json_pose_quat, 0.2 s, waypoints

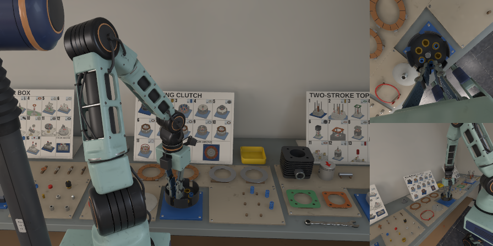R 366 -92 80, 3 -2 -100, -49 -87 0, 13. Base. Camera -544 -196 824, 88 7 -47, 7 -100 -2
{"arm": {"position": [0.366, -0.092, 0.080], "rotation": [0.007, 0.967, -0.254, 0.018], "gripper": 0.013}, "base": [0.000, 0.000, 0.000]}

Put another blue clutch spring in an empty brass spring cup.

{"arm": {"position": [0.365, -0.092, 0.079], "rotation": [0.012, 0.967, -0.254, 0.031], "gripper": 0.007}}
